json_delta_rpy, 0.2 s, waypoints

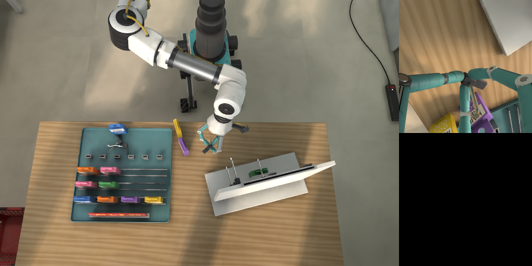R 719 -91 75, 19 -16 -97, 58 -78 24, 9, tips 0 -9 197, 10 5 199, -11 5 199. Base. Camera 997 -165 1139, -30 3 -95, 10 99 0

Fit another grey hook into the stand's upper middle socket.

{"arm": {"position": {"x": 9.8, "y": 13.9, "z": 23.9}, "rotation": {"roll": -6.4, "pitch": -4.3, "yaw": 21.8}, "grip": 0.00, "thumb": {"thumb_x": 0.0, "thumb_y": 7.0, "thumb_z": -2.0}, "index": {"index_x": -19.8, "index_y": -5.6, "index_z": -8.0}, "middle": {"middle_x": 19.0, "middle_y": -6.0, "middle_z": -8.0}}, "base": {"forward": -0.2, "left": 0.0, "turn_left": 0.0}}
